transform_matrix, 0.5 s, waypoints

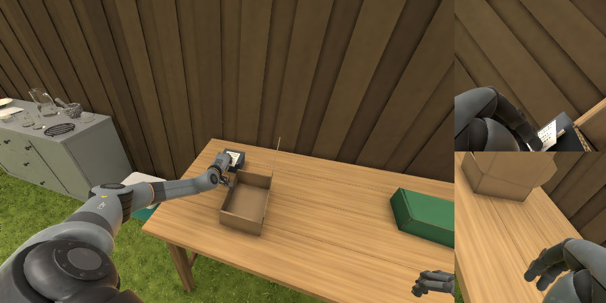R 457 -301 153, 3 4 -100, 70 71 5, 63, tips 17 7 124, 27 86 125, 6 86 125, -16 86 121. L 733 394 81, 68 14 -72, -71 -14 -69, 7, tips 17 -34 124, 24 -57 125, 6 -59 125, -13 -54 122. Base. Head 30 36. Camera 125 44 666, 70 41 -59, 51 -86 0
right matrix: -0.713 0.700 0.031 0.457 0.701 0.712 0.041 -0.301 0.007 0.051 -0.999 0.153; gripper: 0.063; thumb: 0.017 0.007 0.124; index: 0.027 0.086 0.125; middle: 0.006 0.086 0.125; ring: -0.016 0.086 0.121
left matrix: 0.192 -0.712 0.675 0.733 -0.981 -0.135 0.137 0.394 -0.006 -0.689 -0.725 0.081; gripper: 0.007; thumb: 0.017 -0.034 0.124; index: 0.024 -0.057 0.125; middle: 0.006 -0.059 0.125; ring: -0.013 -0.054 0.122
base: 0.000 0.000 0.000
head: 0.530 0.627

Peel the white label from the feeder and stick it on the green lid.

right matrix: -0.713 0.700 0.030 0.458 0.701 0.712 0.040 -0.300 0.007 0.050 -0.999 0.153; middle: 0.006 0.086 0.124
left matrix: 0.192 -0.714 0.673 0.733 -0.981 -0.137 0.134 0.394 -0.004 -0.686 -0.727 0.084; gripper: 0.000; thumb: 0.017 -0.041 0.122; index: 0.024 -0.053 0.124; middle: 0.006 -0.057 0.125; ring: -0.013 -0.052 0.121
